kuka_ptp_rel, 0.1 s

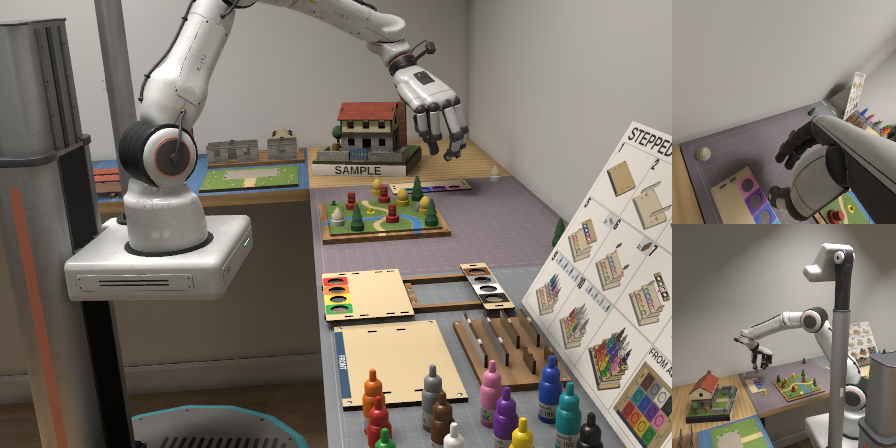R joints -44 26 88 -64 82 91, 602 335 103, 10 8 -99, 61 -79 0, 40, tips 21 36 177, 34 97 178, 9 98 178, -14 57 93, -31 55 84. Torso joints 398. Base. Camera 542 -1332 464, -11 95 -30, 99 10 -5

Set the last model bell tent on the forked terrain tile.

PTP_REL {A1 0.03, A2 4.32, A3 -6.69, A4 -0.55, A5 2.92, A6 -1.56}
GRIP(40.4)
